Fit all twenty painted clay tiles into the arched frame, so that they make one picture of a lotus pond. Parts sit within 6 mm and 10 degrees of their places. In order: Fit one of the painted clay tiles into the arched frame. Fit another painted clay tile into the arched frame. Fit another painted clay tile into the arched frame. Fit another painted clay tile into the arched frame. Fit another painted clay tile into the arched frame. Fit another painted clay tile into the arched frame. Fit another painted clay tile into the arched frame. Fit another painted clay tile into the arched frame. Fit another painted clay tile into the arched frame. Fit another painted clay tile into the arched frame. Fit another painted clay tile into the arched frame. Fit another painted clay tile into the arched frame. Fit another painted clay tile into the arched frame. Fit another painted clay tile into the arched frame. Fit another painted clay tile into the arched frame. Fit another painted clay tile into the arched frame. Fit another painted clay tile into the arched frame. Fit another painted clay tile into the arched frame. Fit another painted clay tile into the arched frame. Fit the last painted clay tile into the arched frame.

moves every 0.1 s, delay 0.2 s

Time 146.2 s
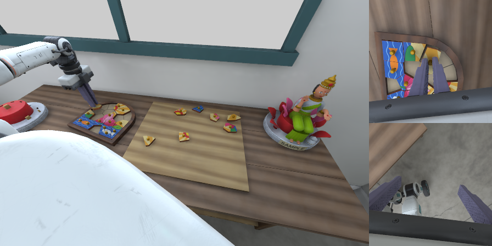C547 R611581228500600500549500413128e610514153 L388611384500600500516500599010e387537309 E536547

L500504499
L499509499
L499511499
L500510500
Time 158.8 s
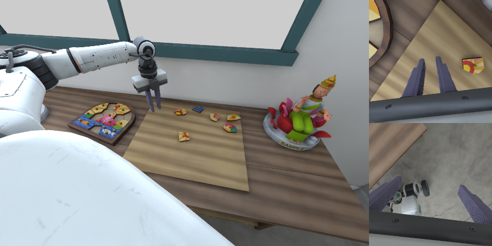C547 R611581228500600500549500413128e610514153 L470609373499600500582501557024e408540328 E536547

L553501488500505500500
L553501488500505500500e541501514
L554500488500504499500e543499512
L554499488500504499500
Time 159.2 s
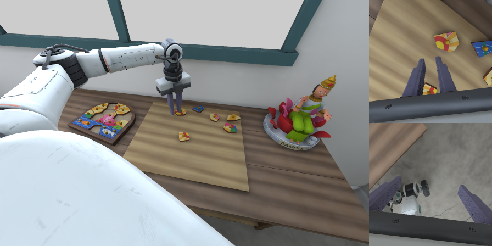C547 R611581228500600500549500413128e610514153 L493609368499600500586501550024e423541335 E536547

L553500487500505500500
L553500487500505500500
L553501488500505499500
L553503488501504499500
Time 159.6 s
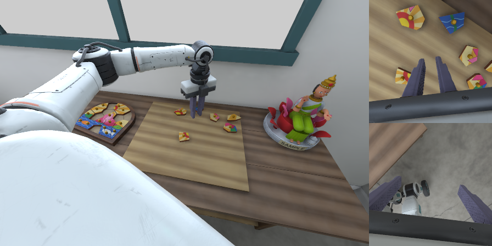C547 R611581228500600500549500413128e610514153 L517609362499600499590501544024e443541339 E536547

L553505488501504499500
L551506489500505499500
L542506491500505500500
L532506492501504500500
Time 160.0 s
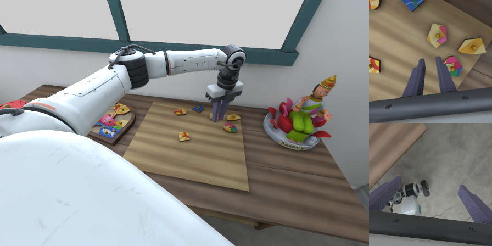C547 R611581228500600500549500413128e610514153 L540610357500600499592500538024e465542337 E536547

L521505495501503499500
L512504498500502499500
L505502500
hold
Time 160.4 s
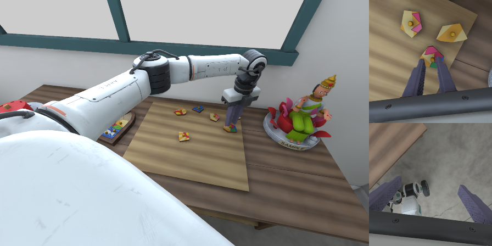C547 R611581228500600500549500413128e610514153 L552613354500600500594501533024e481543332 E536547

hold
hold
L500504500
L500509500
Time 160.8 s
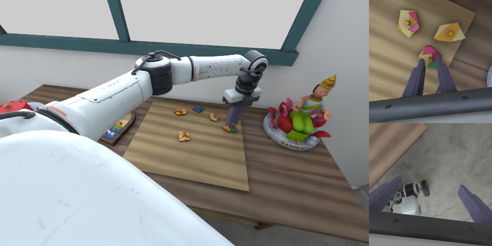C547 R611581228500600500549500413128e610514153 L554613354500600499595500532024e482543332 E536547

L500511500
L501510500
L501506500
L500503500501500500484
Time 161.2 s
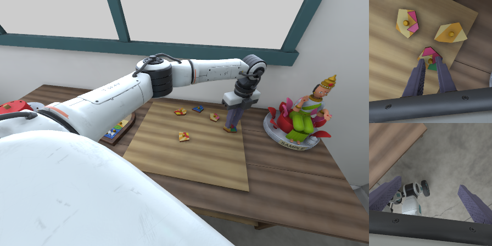C547 R611581228500600500549500413128e610514153 L554617354500600499595500532024e482545331 E536547

L500502500
L499503500500500500500
hold
hold
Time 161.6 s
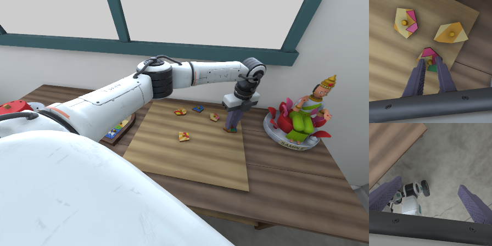C547 R611581228500600500549500413128e610514153 L554618354500600500595500532024e482546331 E536547

L500500500500500500496
hold
L500500500500500500496
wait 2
L500494500
L499487500
L495483501500503500500
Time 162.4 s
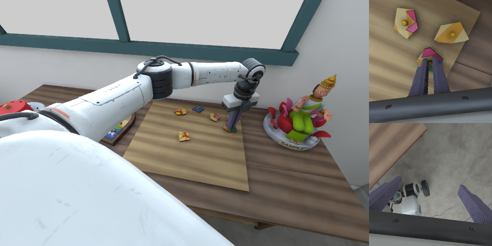C547 R611581228500600500549500413128e610514153 L554619354500600500595500532010e482546331 E536547

L488482501500507500500
L477483502500511500500
L466486504499515500500
L456489505499517500500
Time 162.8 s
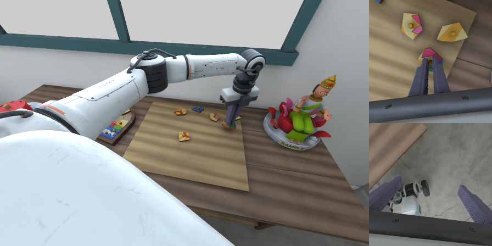C547 R611581228500600500549500413128e610514153 L550611354500600501597500525010e479543333 E536547

L450492506499517500500
L447495506500516501500
L446498505500517501500
L446500505499517501500
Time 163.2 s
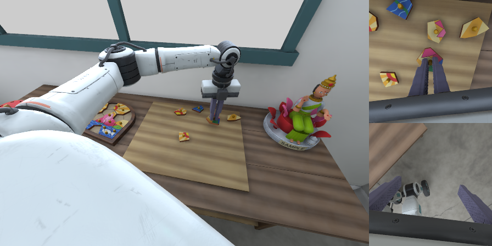C547 R611581228500600500549500413128e610514153 L530607357501600500600499501010e459541339 E536547

L447501506499517501500
L447500506499517500500
L446500506500517500500e453496489
L446500506500516501500e455495486
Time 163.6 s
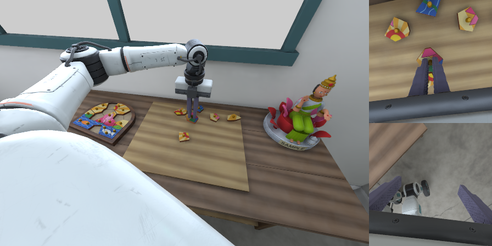C547 R611581228500600500549500413128e610514153 L506607359500600500597500474010e437541338 E536547

L447500506500516501500e459496484
L447500506499517501500
L446500506499517500500
L446500506500517500500
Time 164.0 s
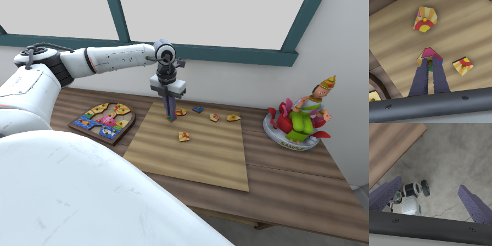C547 R611582228500600500549500413128e610514153 L483607362500600500587500451010e416540332 E536547

L447500505500517500500
L447500505500517501500
L447500506500517501500
L446500507500517501500
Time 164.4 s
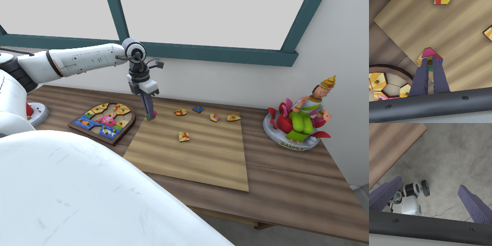C547 R611582228500600500549500413128e610514153 L459608364501600500572499430010e400539322 E536547

L446499506500517500500
L447499506500518500500
L447500506500518500500
L447501506500517501500e486499480
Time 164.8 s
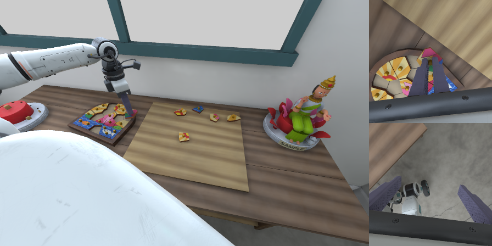C547 R611582228500600500549500413128e610514153 L435607367500600500551500414010e388537311 E536547

L446501506500517501500e488501482
L447503506500517501500e490501486
L450505506500517500500
L458507505501517500500
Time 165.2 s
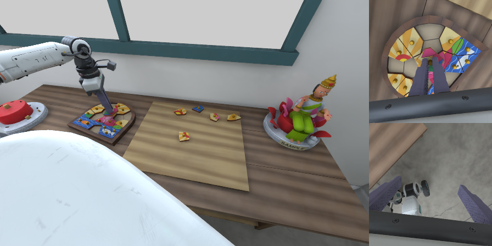C547 R611581228500600500549500413128e610514153 L414607369500600500530499405010e382535302 E536547

L467506503501516501500
L479504502500512501500
L488503501500507501500
L495502501500504501500
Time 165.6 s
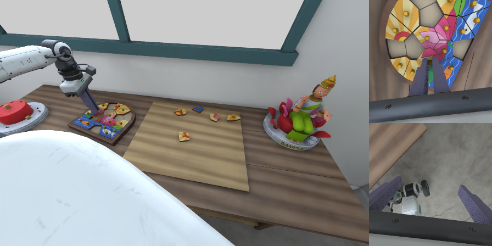C547 R612581228500600500549500413128e610514153 L396610372500600500506500400010e380535298 E536547

hold
L501500500500500500500
hold
L500500500
L500504500
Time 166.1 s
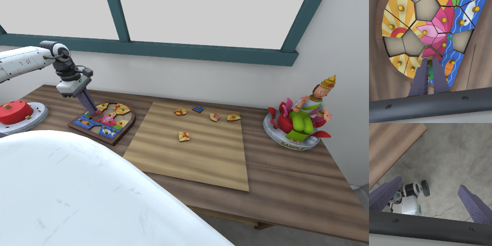C547 R611581228500600500549500413128e610514153 L393611372499600500499500400010e380535298 E536547

L500509500
L500511500
L500511500
L500508500
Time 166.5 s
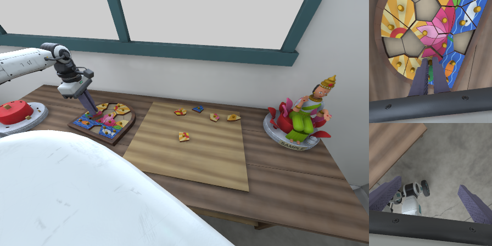C547 R611581228500600500549500413128e610514153 L393612372500600500499500400010e380535299 E536547

L500506500
L500504499
L500503499
hold
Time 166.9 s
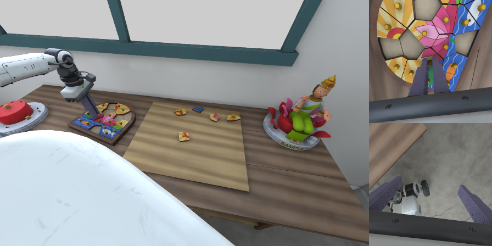C547 R611581228500600500549500413128e610514153 L392617372500600500499500400010e381535299 E536547

hold
L500500500500500500514
hold
hold
hold
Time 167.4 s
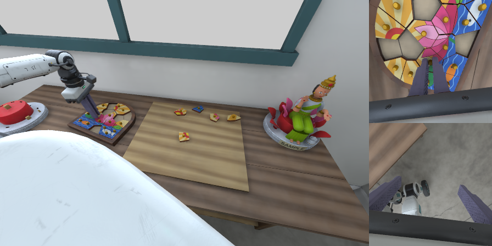C547 R611581228500600500549500413128e610514153 L392618372500600500499500400010e381535299 E536547

hold
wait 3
L500493500
L501486500
L505484498500497500500
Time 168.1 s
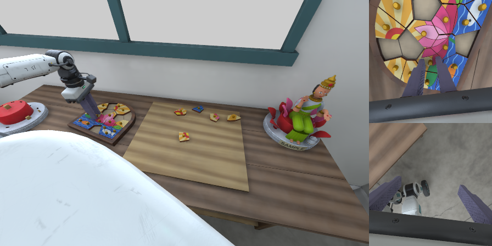C547 R611581228500600500549500413128e610514153 L392618372500600500499500400024e381535299 E536547

L512486497500494500500
L522489494500489500500
L532492491500485500500
L541495488500483500500e499503501
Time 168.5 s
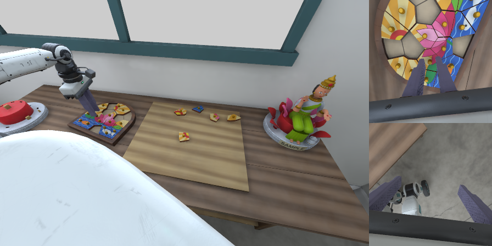C547 R611581228500600500549500413128e610514153 L394612371500600500502500400024e380535298 E536547

L548498487500483499500
L550500487500483499500
L550501486499482500500
L551500485499482500500
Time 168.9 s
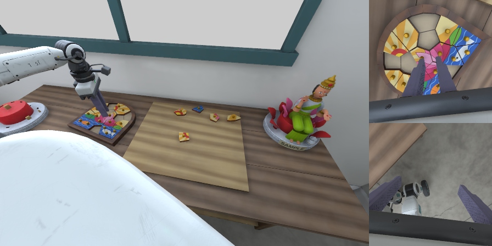C547 R612581228500600500549500413128e610514153 L412609366500600501527501404024e380535298 E536547

L551500486500483499500
L551500486500483499500
L550500486500482499500
L550500486500482500500
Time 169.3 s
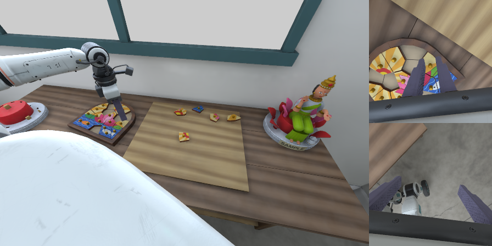C547 R611581228500600500549500413128e610514153 L435609360499600500551501414024e384536305 E536547

L551500486499483500500
L551500486499483499500
L550500486500483499500
L550501486500483499500e531502526
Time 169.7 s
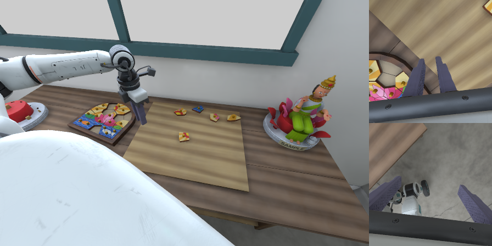C547 R611581228500600500549500413128e610514153 L457609354499600500572501430024e393538316 E536547

L550503486500482500500e536502526
L550505487500482500500e540503525
L548507487500483499500
L540505489500483499500
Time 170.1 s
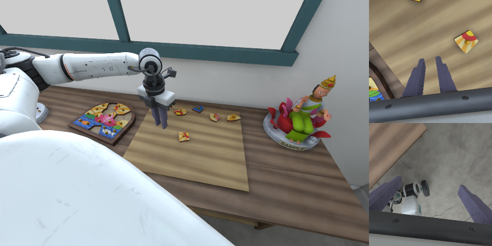C547 R611581228500600500549500413128e610514153 L476610348500600500586500449024e407540327 E536547

L530505491500484500500
L520505494500488499500
L512504497500493499500
L505502499
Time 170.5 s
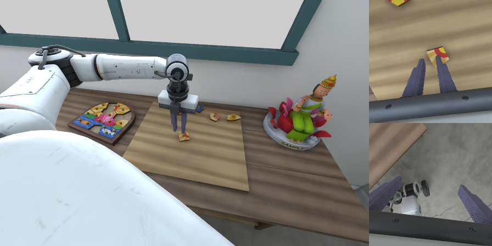C547 R611581228500600500549500413128e610514153 L497612342499600500597501475024e423541335 E536547

L501501500500499500500
hold
hold
L500504500
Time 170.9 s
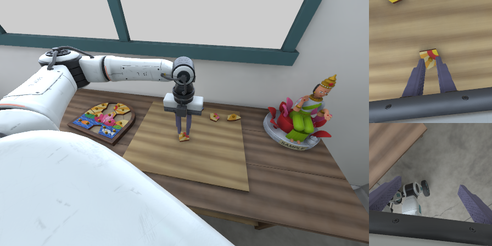C547 R611581228500600500549500413128e610514153 L500613342500600500598500482024e425542336 E536547

L500508499
L500511499
L500510500
L500506501
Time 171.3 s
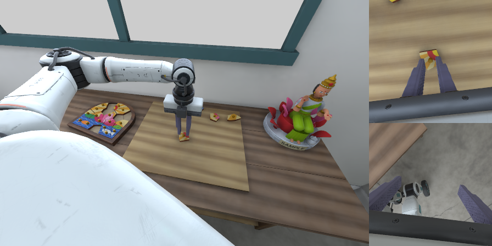C547 R611581228500600500549500413128e610514153 L500615341500600500598500482024e425543336 E536547

L500503500500500500483
L500502500
L500503500
hold
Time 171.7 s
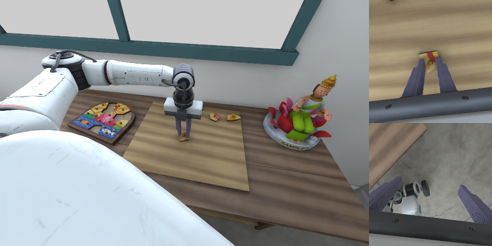C547 R611581228500600500549500413128e610514153 L500618341500600500598500482024e426544336 E536547

hold
hold
hold
hold
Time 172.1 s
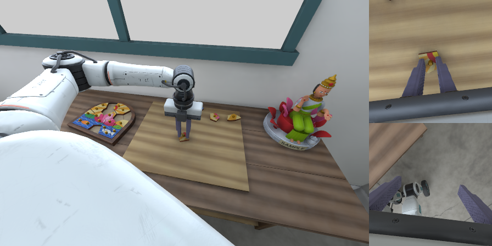C547 R611581228500600500549500413128e610514153 L500619341500600500598500482021e426544336 E536547

hold
L500493500500500500496
L499487500500501500500
L496484502500503500500
L490483505500507500500
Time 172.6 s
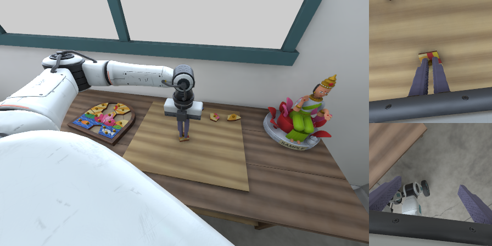C547 R611581228500600500549500413128e610514153 L500617341500600500598500482010e425544335 E536547

L482484510500512500500
L474487514500516500500
L467489517500518500500
L462491520500519500500
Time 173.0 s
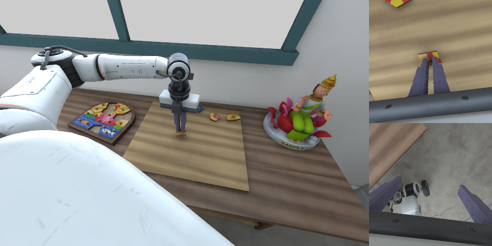C547 R611581228500600500549500413128e610514153 L495610344500600500596500471010e421541334 E536547

L459495522500519500500
L458499522500519501500
L458501521500519501500
L459500522500519500500
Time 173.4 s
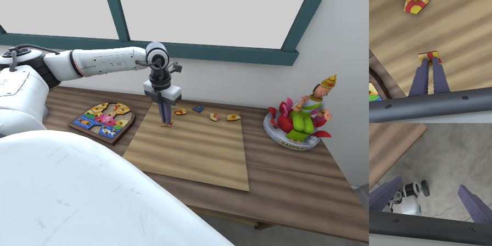C547 R611581228500600500549500413128e610514153 L480606352501600500584499446010e408539328 E536547

L459500522500519500500
L459500522501519501500
L459500522501519501500
L459500521500519500500
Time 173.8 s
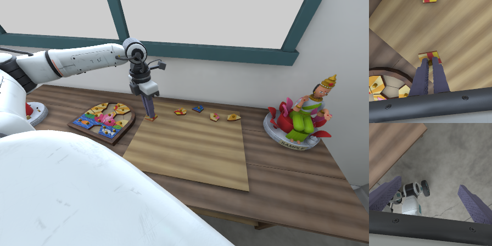C547 R611581228500600500549500413128e610514153 L461607362500600499565499424010e398538321 E536547

L459500521500519500500
L459500522501519500500
L459500522501519501500
L459500522500519501500
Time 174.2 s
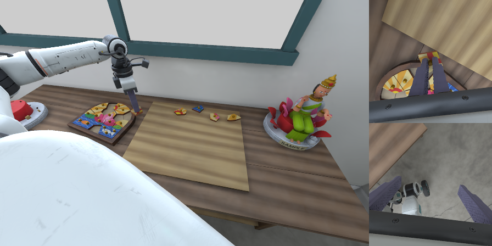C547 R611581228500600500549500413128e610514153 L443607372500600499541499409010e393538316 E536547

L459501522500519500500
L459502522501519500500
L459503521501519501500
L461505520500519501500e505499506
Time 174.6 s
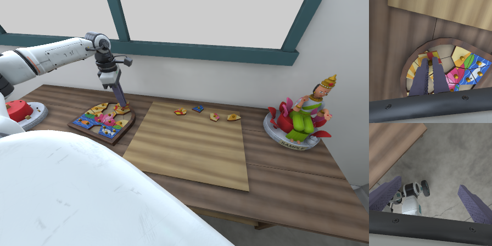C547 R611581228500600500549500413128e610514153 L427607380500600499517499402010e391538314 E536547

L468506517500519501500e506499507
L475506514501518501500e505500506
L484505509501514501500e505502505
L491503505500508500500e503501503
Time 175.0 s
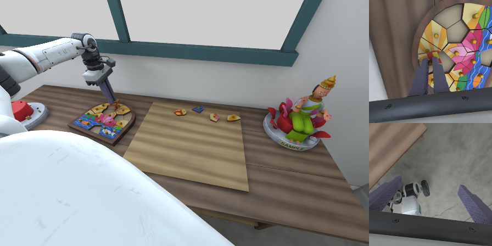C547 R612581228500600500549500413128e610514153 L408610390500600499485499401010e394538317 E536547

L496502502e501499501
hold
hold
hold
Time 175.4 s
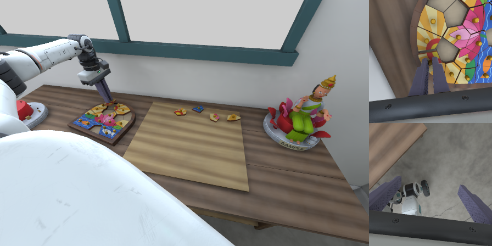C547 R611581228500600500549500413128e610514153 L403611392500600500472500404010e395538318 E536547

L500505500
L500510501
L501511501
L501510500
